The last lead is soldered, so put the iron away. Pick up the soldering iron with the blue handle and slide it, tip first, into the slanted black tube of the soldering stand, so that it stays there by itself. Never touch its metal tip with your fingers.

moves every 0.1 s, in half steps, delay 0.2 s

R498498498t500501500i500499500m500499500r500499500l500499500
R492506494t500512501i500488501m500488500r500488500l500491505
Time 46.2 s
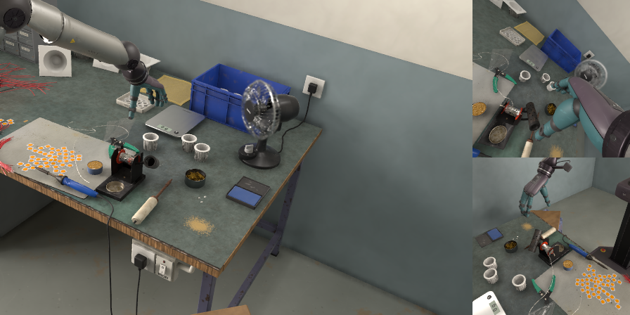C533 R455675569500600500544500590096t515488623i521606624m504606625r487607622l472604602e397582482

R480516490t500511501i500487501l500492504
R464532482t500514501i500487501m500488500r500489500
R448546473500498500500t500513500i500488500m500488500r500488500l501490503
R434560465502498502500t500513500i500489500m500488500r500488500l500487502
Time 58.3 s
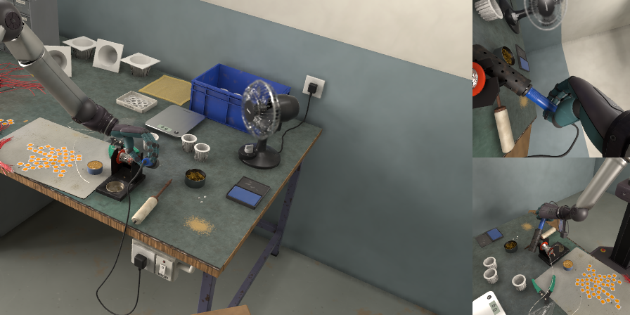C533 R463706545549571451587463533018t515529624i521562625m504562625r487560622l472560609e375605524

R500500498t500497500i500503500m500503500r500503500l500503500
R496492502t500496500i500505500m500505500r500505500l500505500
R488478508t500487499i500515500m500514500r500516500l500514501
R480458516t500480499i500520500m500517500r500522500l500523501
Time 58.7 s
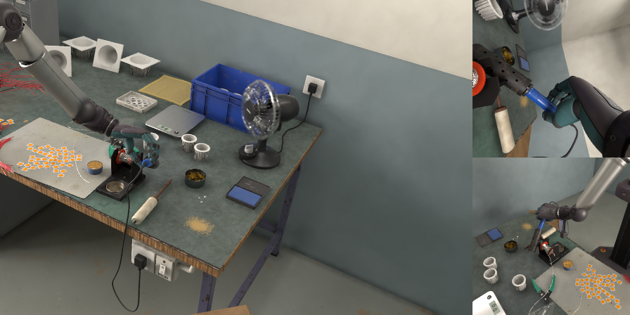C533 R463707544549572451587463533022t515527625i521564625m504563625r487561622l472561609e376606525

R474438518t500485500m500515500l500521500
R472412514i500508500m500510500r500511500l501512499
R474396506r500504500l501504499
R480394496
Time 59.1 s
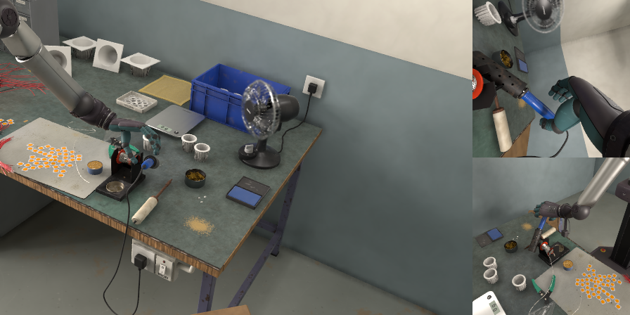C533 R460701547550571451587463534057t515509624i521583625m504580626r487582622l472584610e374602522

R488404488
R494426486t500501500
R498446488
R500470492
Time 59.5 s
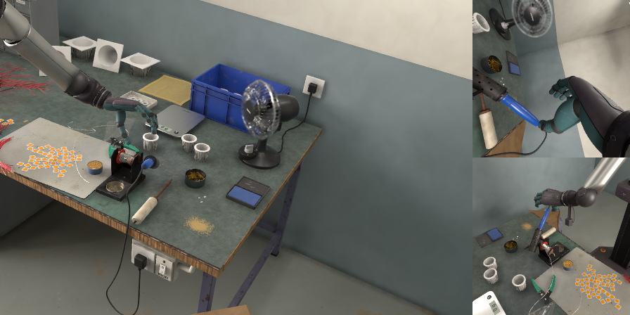C533 R457684547549572451587463534063t515507625i521585625m504585626r487586622l473588609e370591513

hold
hold
hold
hold
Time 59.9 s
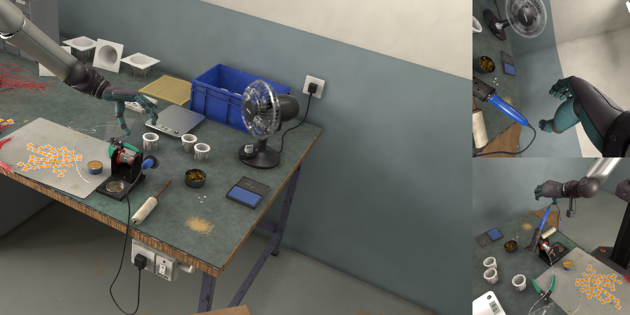C533 R456677546549572451587463534062t515508625i521585625m504585626r487586622l473588609e369587509

hold
hold
hold
hold
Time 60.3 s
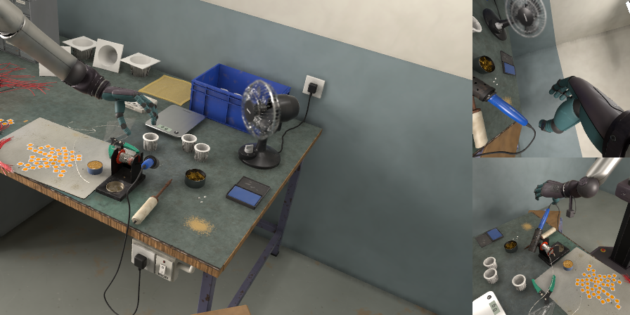C533 R456677546549571451587463534062t515508625i521585625m504585626r487586622l473588609e369587509

hold
hold
hold
hold
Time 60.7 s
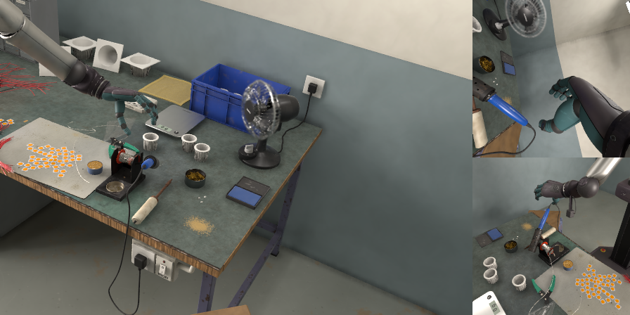C533 R456677546549571451587463534062t515508625i521585625m504585626r487586622l473588609e369587509

hold
hold
hold
hold
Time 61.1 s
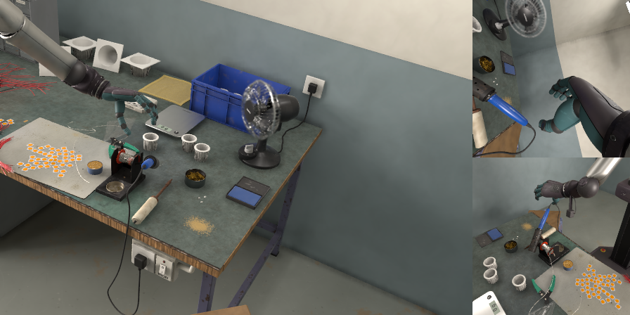C533 R456677546549571451587463534062t515508625i521585625m504585626r487586622l473588609e369587509

hold
hold
hold
hold
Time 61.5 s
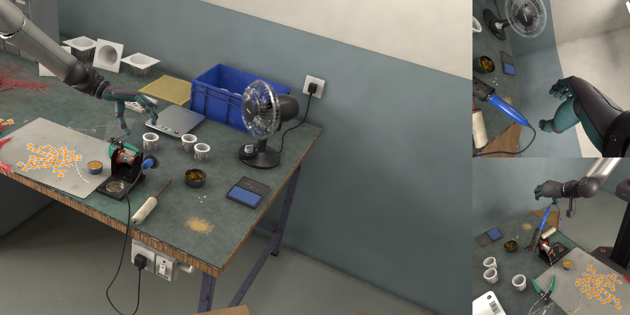C533 R456677546549571451587463534062t515508625i521585625m504585626r487586622l473588609e369587509

hold
hold
hold
hold
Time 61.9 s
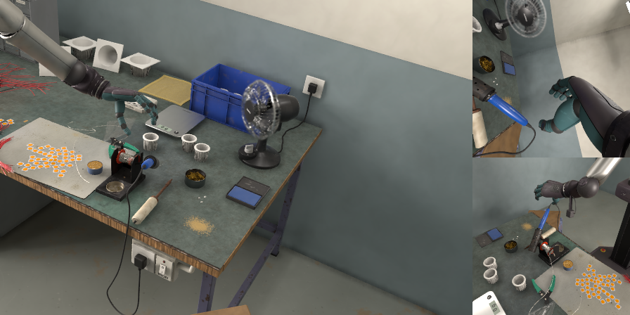C533 R456677546549571451587463534062t515508625i521585625m504585626r487586622l473588609e369587509

done
